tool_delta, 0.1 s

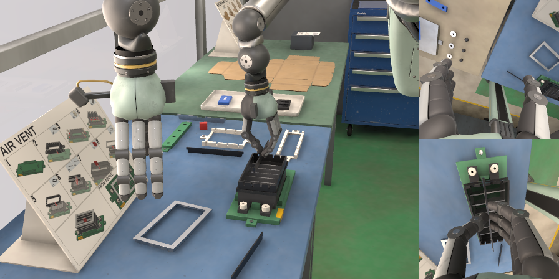R 125 561 1293, 11 99 -4, 94 -12 -32, 0, tips 0 -9 145, 23 6 147, 0 7 147, -23 8 147. L -107 354 755, 0 100 -1, -6 1 100, 126, tips 0 76 145, 23 -74 147, 0 -74 147, -23 -74 147. Base. Camera 679, -1 38 92, 100 2 0

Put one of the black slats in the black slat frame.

R486499506500501495500t500509496i500496499m500494498r500496498 L500500500 B500500500
